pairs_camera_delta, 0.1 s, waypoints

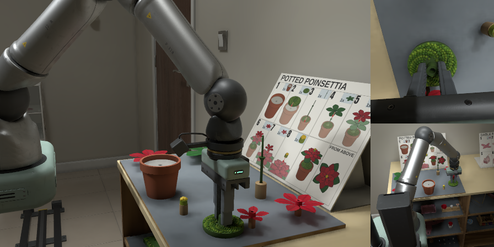R 73 176 687, 1 98 22, -35 -20 92, 17. Base. Camera 1178, -1 -98 -22

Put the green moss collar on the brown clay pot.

position x=-19 y=-17 z=+4 rotation rx=+0.0 ry=-0.1 rz=+0.0 grip=-5 | base forward=+0 left=+0 turn_left=+0.0
